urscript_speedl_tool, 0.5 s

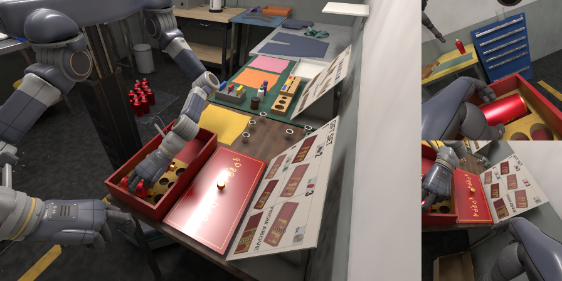R -222 429 200, 1 100 0, 93 0 37, 96, tips 15 -12 123, 23 106 124, 6 106 125, -10 40 66, -21 39 60. L -232 579 444, -43 90 -4, 47 26 85, 48, tips 16 -16 124, 24 -79 125, 7 -80 125, -10 -42 56, -22 -42 51. Base. Camera 631, 0 66 75, 100 0 0

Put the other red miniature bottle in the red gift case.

speedl(in_tool([0.000, 0.000, 0.000, 0.00, 0.00, 0.00]), a=5) # right
rq_move(0) # right
set_thumb([0.000, 0.000, 0.000]) # right
set_index([0.000, 0.000, 0.000]) # right
set_middle([0.000, 0.000, 0.000]) # right
set_ring([0.000, 0.000, 0.000]) # right
set_little([0.000, 0.000, 0.000]) # right
speedl(in_tool([0.011, 0.004, -0.096, -0.01, -0.03, 0.02]), a=5) # left
rq_move(138) # left
set_thumb([0.001, -0.022, -0.002]) # left
set_index([0.000, 0.008, -0.002]) # left
set_middle([-0.002, 0.010, -0.002]) # left
set_ring([0.000, 0.001, 0.018]) # left
set_little([0.001, 0.002, 0.015]) # left
set_base([0.000, 0.000, 0.000])
